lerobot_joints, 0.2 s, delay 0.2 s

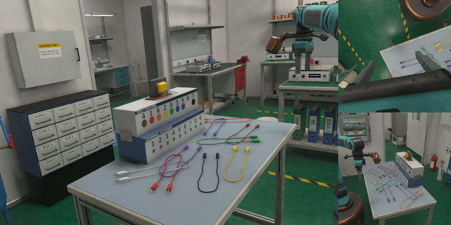R joints 56 -3 88 0 95 -56, 370 -465 305, 0 0 -100, 0 100 0, 110. Camera -41 804 481, 68 -68 -26, -72 -69 -9
{"j1.pos": 56.4, "j2.pos": -3.0, "j3.pos": 87.8, "j4.pos": 0.0, "j5.pos": 95.1, "j6.pos": -56.4, "grip.pos": 100}

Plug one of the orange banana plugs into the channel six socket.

{"j1.pos": 55.2, "j2.pos": -3.9, "j3.pos": 89.5, "j4.pos": 2.1, "j5.pos": 92.9, "j6.pos": -54.6, "grip.pos": 56}
